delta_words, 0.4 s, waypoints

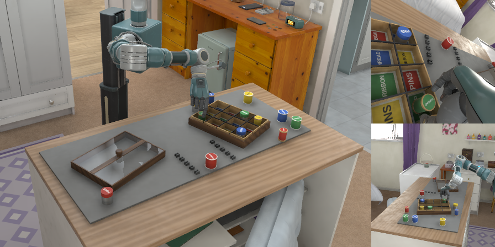R 107 894 1575, 0 100 -1, 11 -1 -99, 30, tips 15 16 124, 15 78 125, 7 43 74, -10 40 66, -22 39 59. Base. Camera 1913, 2 52 85, 100 -4 0

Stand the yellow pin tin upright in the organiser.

R left 9 up 20 away 60 tipaway 0 open 2t500499500i500501500m500500500r500500500l500500500 B500500500
